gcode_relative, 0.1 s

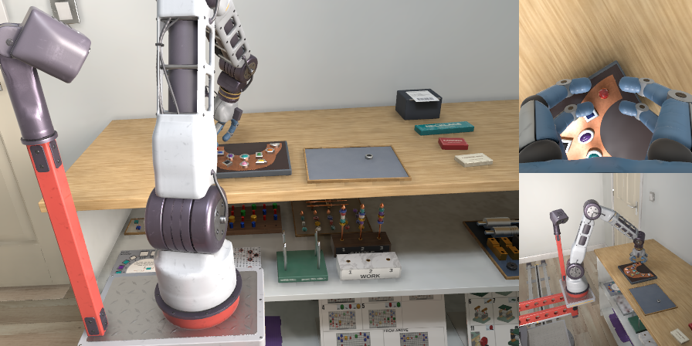R 810 0 48, 19 36 -92, 87 -50 -2, 34, tips 18 -25 131, 18 25 131, -18 26 131, -18 -25 131. Base. Camera -352 -149 518, 89 2 -45, -1 -100 -5

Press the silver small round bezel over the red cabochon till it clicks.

G91 G1 X-4.0 Y-23.5 Z2.4 A-0.5 B0.0 C0.0 S34.9
